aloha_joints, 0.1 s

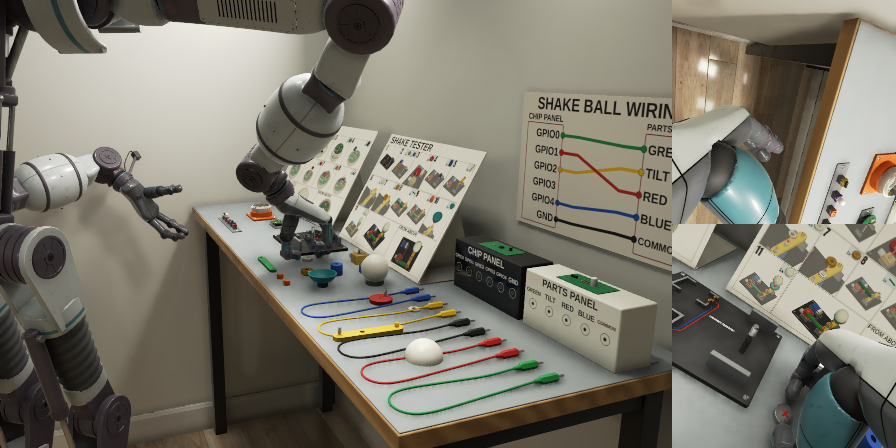R joints 29 88 -77 130 7 -70 130, 315 -496 5, 0 1 -100, 61 -79 -1, 19, tips 24 30 133, 26 85 135, 9 54 93. L joints 21 18 -21 96 63 -75 99, 582 -17 33, -6 -99 -10, -24 -9 97, 119, tips 22 14 152, 30 -130 154, 6 -130 154. Torso joints 555. Base. Camera -1018 -940 424, 94 27 -23, 27 -96 0
[0.359, 0.316, -0.363, 1.679, 1.102, -1.314, 1.726, 1.00, 0.022, 0.014, 0.152, 0.030, -0.130, 0.154, 0.006, -0.130, 0.154, 0.504, 1.541, -1.341, 2.277, 0.118, -1.230, 2.266, 0.16, 0.024, 0.030, 0.133, 0.026, 0.085, 0.135, 0.009, 0.054, 0.093, 0.555, 0.000, 0.000, 0.000]

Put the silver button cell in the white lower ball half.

[0.359, 0.316, -0.362, 1.678, 1.102, -1.314, 1.726, 1.00, 0.022, 0.014, 0.152, 0.030, -0.130, 0.154, 0.006, -0.130, 0.154, 0.502, 1.535, -1.342, 2.275, 0.110, -1.241, 2.267, 0.12, 0.024, 0.032, 0.133, 0.026, 0.080, 0.135, 0.009, 0.054, 0.092, 0.555, 0.000, 0.000, 0.000]
